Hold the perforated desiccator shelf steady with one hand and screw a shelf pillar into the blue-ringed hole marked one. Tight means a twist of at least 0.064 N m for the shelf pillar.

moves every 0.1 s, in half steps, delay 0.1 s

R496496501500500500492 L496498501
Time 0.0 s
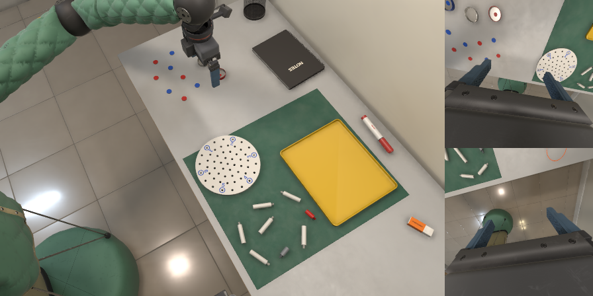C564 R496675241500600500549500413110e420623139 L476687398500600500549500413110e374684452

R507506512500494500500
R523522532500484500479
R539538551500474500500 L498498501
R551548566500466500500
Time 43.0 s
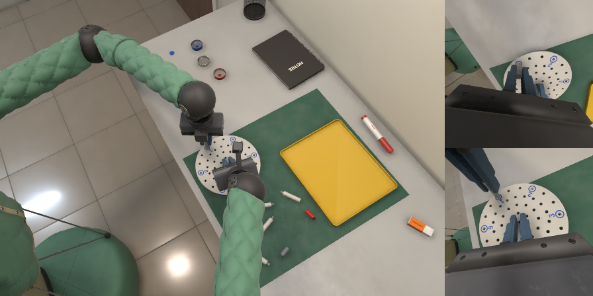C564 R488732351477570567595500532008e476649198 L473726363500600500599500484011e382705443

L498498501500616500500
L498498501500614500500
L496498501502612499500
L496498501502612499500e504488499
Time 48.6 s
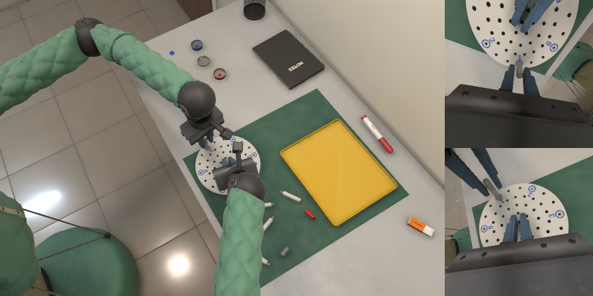C564 R488732351477570567595500532008e476649197 L473727363500600500429500430019e381699444

L497498499500388500500e504516494
L497498499499388498500
L498498501500386500500
L498498501500388500500e507514491
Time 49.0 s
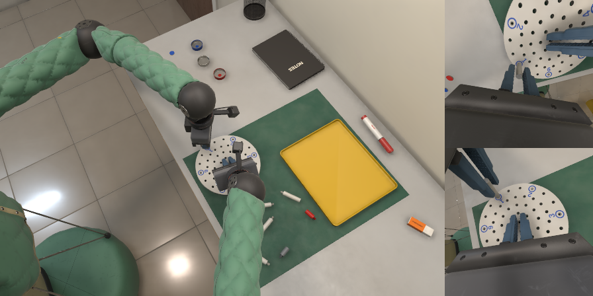C564 R488732351477570567595500532008e476650197 L474727363500600500504500400019e382702444

L496498501500386500500
R496506500 L496496501500388500500
L497498499500388500500
R496508500 L497498499500388500500e505516492
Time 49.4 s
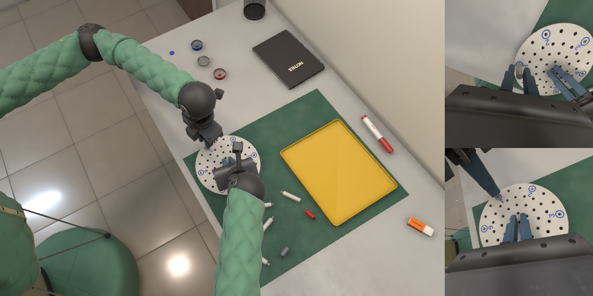C564 R488732351477570567595500532008e475649197 L474726363500600500583501444019e382705443

L497498499500386500500
L498496501502386499500
R496508501 L498498501501394497481
L496496501499434498500
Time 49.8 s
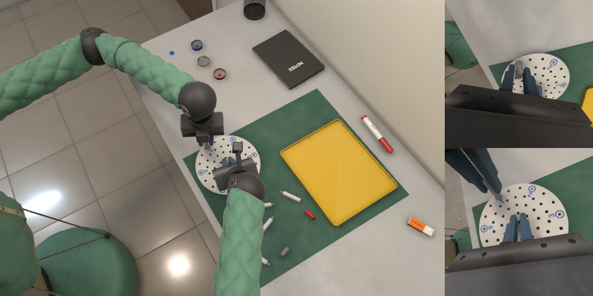C564 R488732351477570568595500532008e475650197 L473727363499600500599501515019e383708442

L496498501500474500500
hold
L498498501500508500500
R496508500 L499498503500546500500e501490502
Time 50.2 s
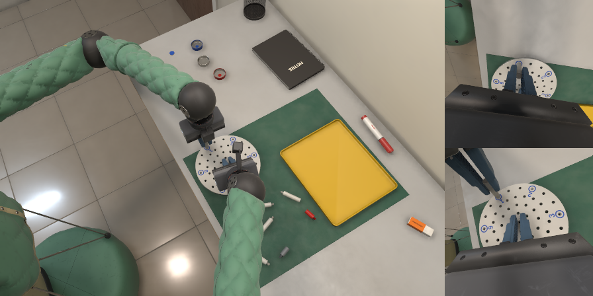C564 R488732351477570567595500532008e476650197 L473726363500600500591500542011e383709441

L499498503500588500500
L499498503500608500500
L498498501502612499500
L498498501500614500500e503482501
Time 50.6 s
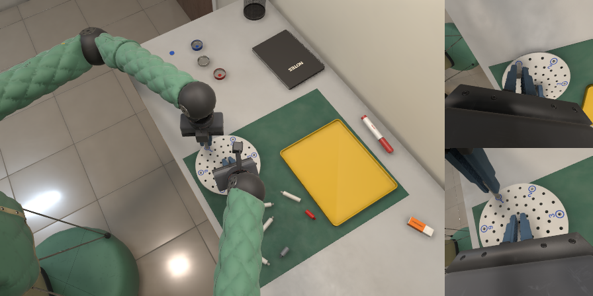C564 R488732351477570568595500532008e476650197 L473726363500600500598500481011e382706442

L499498503500614500500
L499498503500614500500
L499498503502614499500
L498498501500612500500
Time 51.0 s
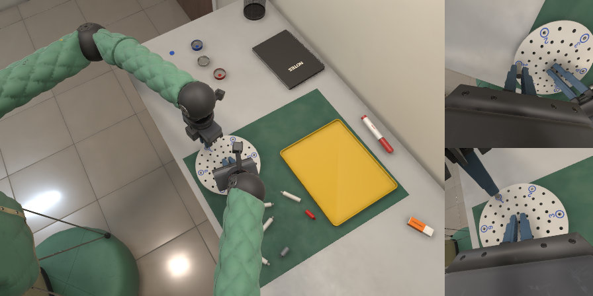C564 R488732351477570568595500532008e476650197 L473727363500600500559500419011e382703443

L498498501500614500500e501486502
L498498501500614500500
L497498503500612500500
L497498503500614500500
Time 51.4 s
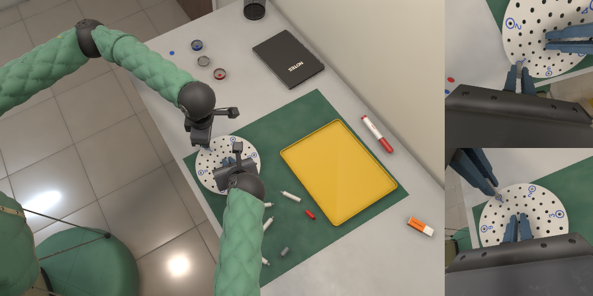C564 R488732351477570568595500532008e476650197 L474727363500600500480500402011e382700444

L497498503500612500500
L499498503502614499500e502494499
L499498503502612499500
L499498503500612500500
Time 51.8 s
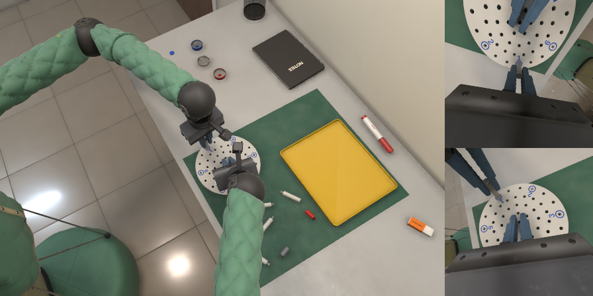C564 R488732351477570568595500532008e476650197 L473727363500600500414500449011e381699445

L499498503500614500500e502492499
L497498503500612500500
L497498503500612500500
L499498503500612500500
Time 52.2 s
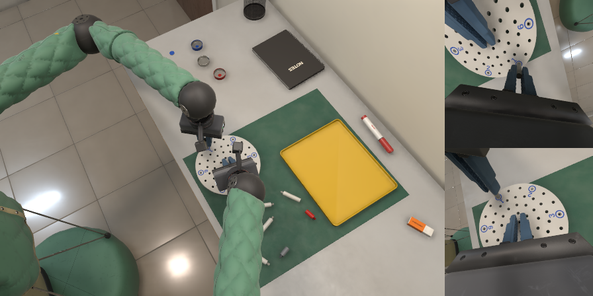C564 R488732351477570568595500532008e476650197 L473727363500600499405500530011e381697445

L499498503500612500500e505496496
L499498503500614500500
L499498503499614498500
L499498503500614500500e502492499
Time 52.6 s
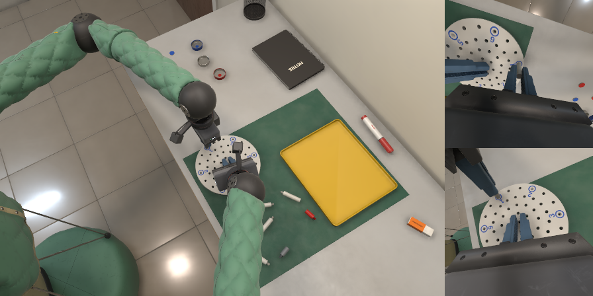C564 R488732351477570568595500532008e476650197 L473727363499600500458500591011e381695445

L499498503500612500500
L499500503500610500500
L499498503500580500500
L499498503500534500500
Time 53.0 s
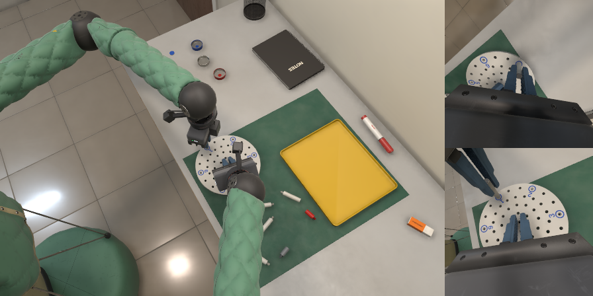C564 R488732351477570568595500532008e476650197 L473727363499600500539501592011e381694445

hold
hold
L498498501500500500500
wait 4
L498498501500500500500
hold
hold
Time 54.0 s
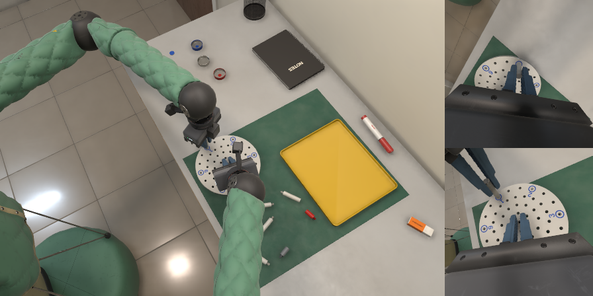C564 R488732351477570568595500532008e476650197 L473727363499600500553501585011e381694445

hold
L498498501500500500510
L498498501500500500508
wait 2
L496496501500484500500
L496498501502444499500
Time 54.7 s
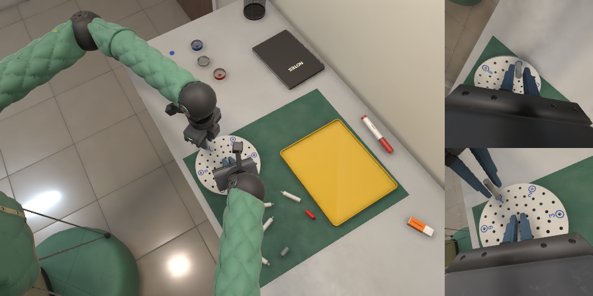C564 R488732351477570568595500532008e475650197 L474727363499600500553501585019e381694445

L498498501502410499500
L498498501500396500500
L498498501499390498500e503508497
L496498501499386498500
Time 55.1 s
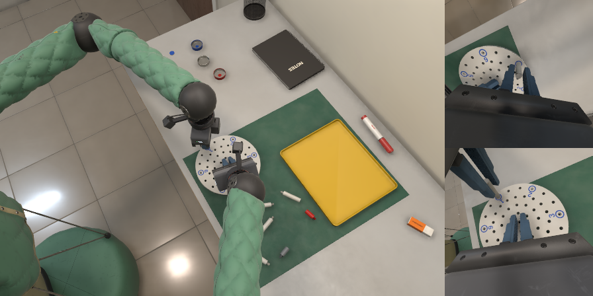C564 R488732351477570568595500532008e475650197 L474727363499600500500500600019e381695445

L496496501500386500500
L498496501500388500500
L499496498500386500500e506508493
L497498499500388500500
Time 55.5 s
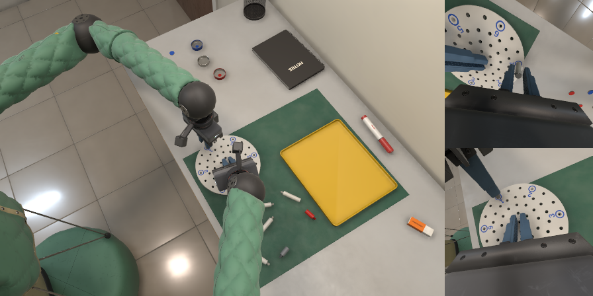C564 R488732351477570568595500532008e475650197 L473727363500600500425500567019e381697445

L498498501500388500500
L498498501500388500500
L498498501500386500500
L496498501500388500500e506508493
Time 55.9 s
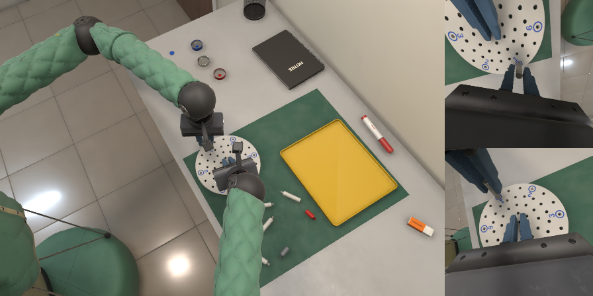C564 R488732351477570568595500532008e475650197 L474727363500600500401500489019e381699445

L496498501500388500500
L498496501500388500500
L498498501500386500500
L498498501500388500500
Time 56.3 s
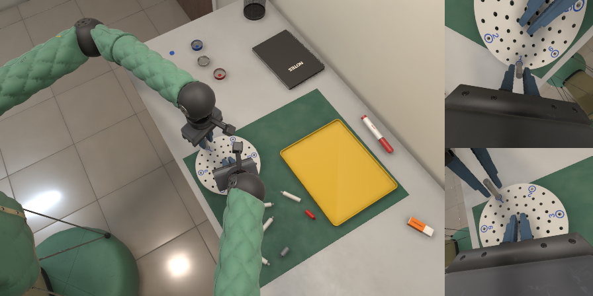C564 R488732351477570568595500532008e475650197 L474727363500600500450500414019e382701444

L498498501500386500500e507514491
L498496501500386500500
L496496501500388500500
L496498500500386500500
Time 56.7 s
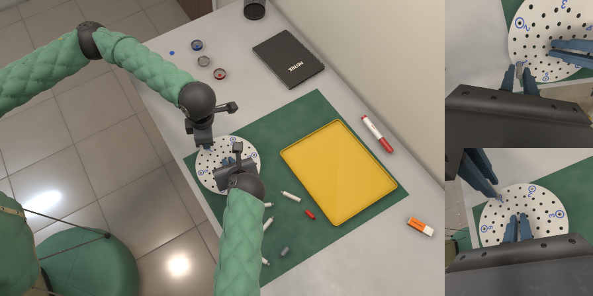C564 R488732351477570568595500532008e475650197 L474727363500600500521500402019e382703444

L497498499500388500500e507512491
L497498499500388500500
L498498501502388499500
L498498501502388499500
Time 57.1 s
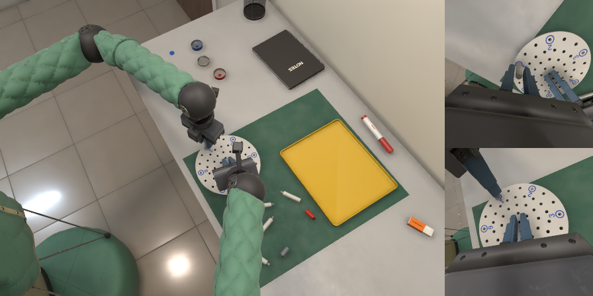C564 R488732351477570568595500532008e475650197 L473727363500600500591500459019e383706442

L498496501499386498500
L498496501499390498481e503518492
L496498501500424500500
L496498501502470499500
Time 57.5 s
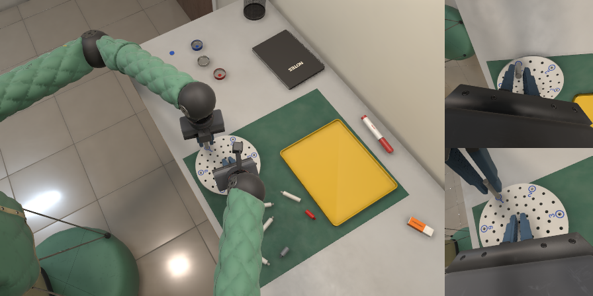C564 R488732351477570568595500532008e475650197 L474727363500600500595500530019e383709441

hold
L498498501500502500500
L498498501500538500500
L498498501500582500500
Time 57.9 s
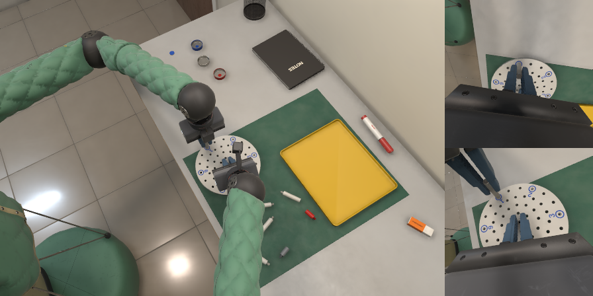C564 R488732351477570568595500532008e476650197 L473727363500600500591500542011e383710441

L498498501500606500500
L498498501500614500500e500484504
L498498501500612500500
L498498501500614500500
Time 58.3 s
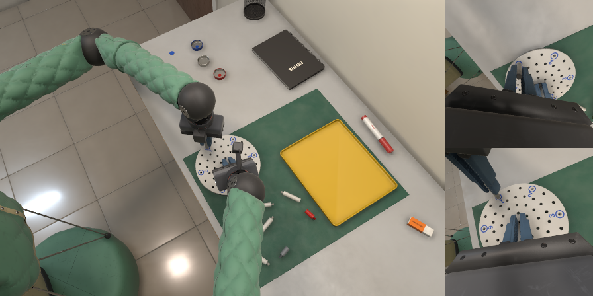C564 R488732351477570568595500532008e475650197 L474727363500600500597500474011e382707442

L498498501500614500500
L498498501500614500500e501488502
L496498501500614500500
L496498501500612500500
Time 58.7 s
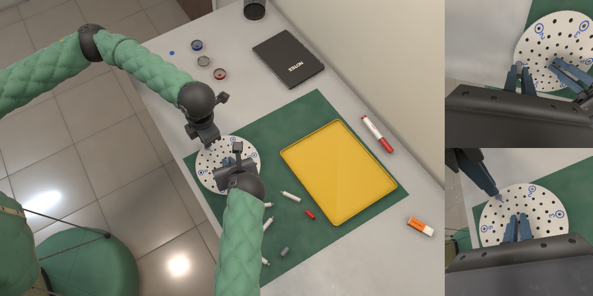C564 R488732351477570568595500532008e475650197 L474727363500600500545499411011e382704443

L496498501500614500500
L496498501500614500500e502492499
L496498501500612500500
L496498501500614500500
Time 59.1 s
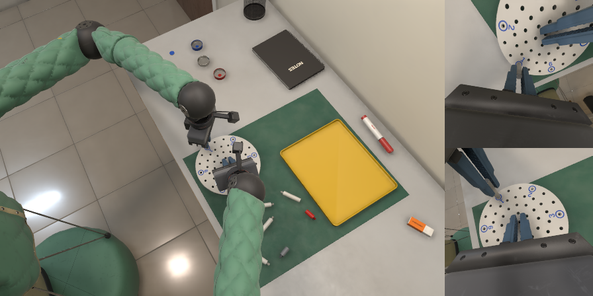C564 R488732351477570568595500532008e475650197 L474727363500600499465499406011e381701444

L496498501500614500500e502494499
L496498501500614500500
L496498501500614500500
L497498503501610502500
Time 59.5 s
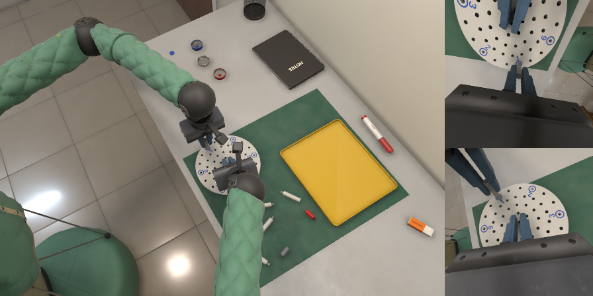C564 R488732351477570568595500532008e476650197 L473727363500600499403500474011e381699445

L497498503500614500500e507490495
L497498503500612500500
L497498503500614500500
L497498503502614499500
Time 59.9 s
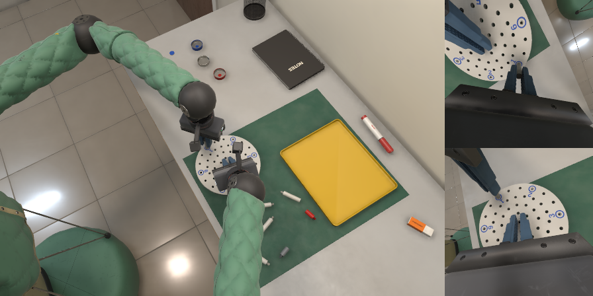C564 R488732351477570568595500532008e475650197 L473727363499600499416500555011e381697445

L497498503502612499500e505494496
L499498503500610500500
L499498503500614500500
L499498503500614500500e505496496
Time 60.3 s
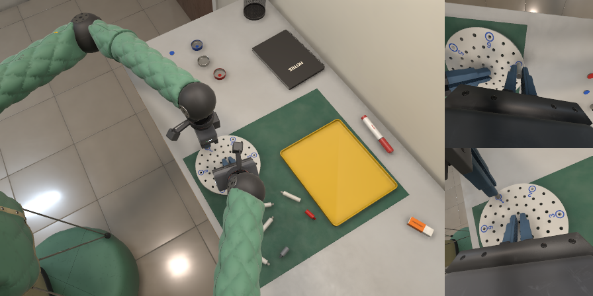C564 R488732351477570568595500532008e476650197 L473727363499600500473500596011e381696445

L499498503500612500500
L499500503502588499500
L499498503502546499500
hold
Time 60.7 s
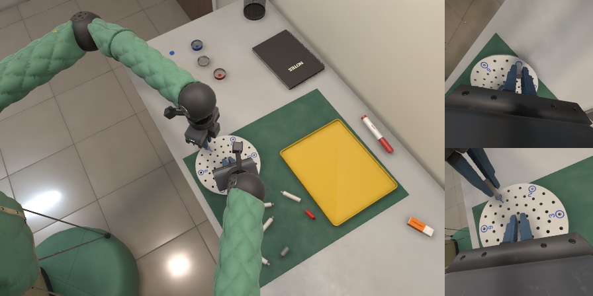C564 R488732351477570568595500532008e476650197 L473727363500600500549500587011e381694445

hold
hold
L498498501500500500500
hold
hold
hold
L498498501500500500500
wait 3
L498498501500500500510
L498498501500500500508
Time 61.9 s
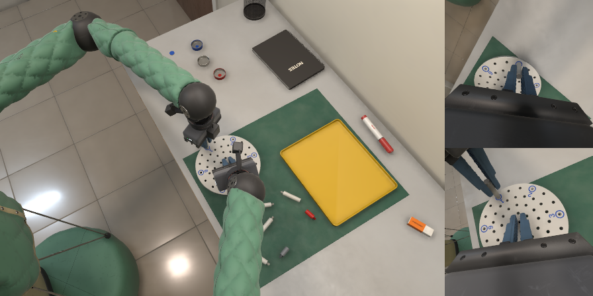C564 R488732351477570568595500532008e476650197 L473727363499600500554500584011e381694445

hold
hold
L496496501500490500500
L496496501502454499500
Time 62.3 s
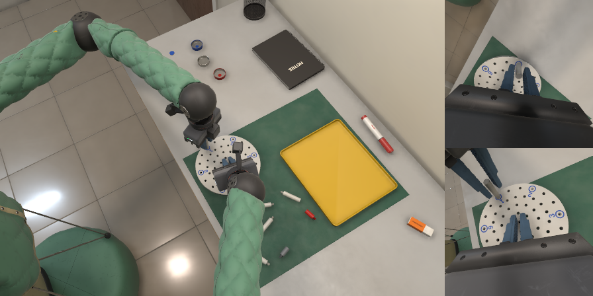C564 R488732351477570568595500532008e476650197 L474727363499600500553500585019e381694445

L498498501502422499500
L498498501499402498500
L498498501499394498500e503508497
L496496501500388500500
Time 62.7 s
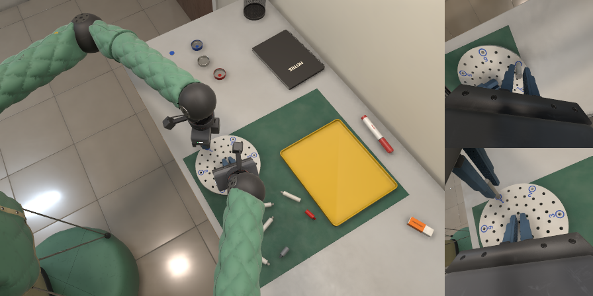C564 R488732351477570568595500532008e476650197 L473727363500600500497500600019e381696445

L498496501500388500500
L498498501500388500500
L498498501500386500500
L497498499500388500500e504512494
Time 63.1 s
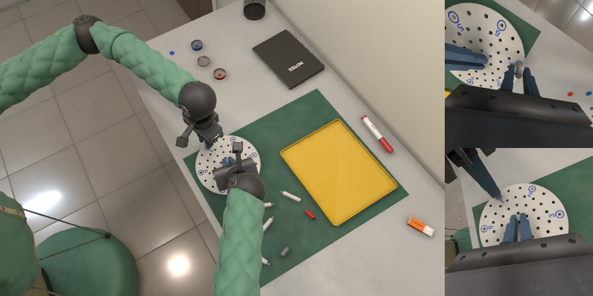C564 R488732351477570568595500532008e475650197 L473727363499600500424500565019e381697445

L497498499500390500500
L498496501500388500500
L498498501500386500500
L498496501500386500500e506508493
